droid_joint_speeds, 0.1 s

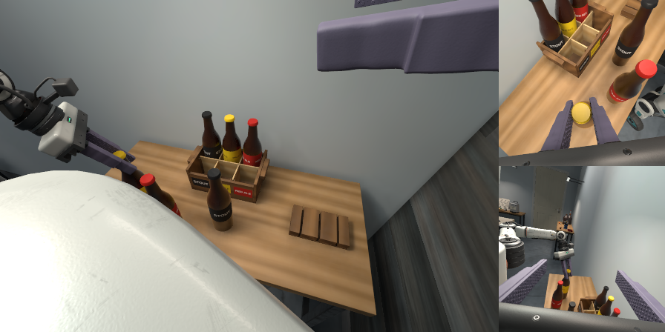R joints 64 -6 -15 109 -91 92 -12, 331 107 1333, -19 96 -22, 97 22 9, 128. L joints 96 140 -91 122 -73 75 -44, 216 516 993, 43 -19 -88, -41 -91 0, 30. Torso joints 394. Base. Camera 132 51 1363, 53 44 -73, 63 -77 0

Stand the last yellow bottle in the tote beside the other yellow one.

[-0.01, 0.01, 0.02, 0.01, 0.01, 0.01, 0.00, 0.00, -0.09, -0.05, 0.36, 0.08, 0.15, 0.15, 0.23, 1.00, 0.000, 0.000, 0.000, 0.00]
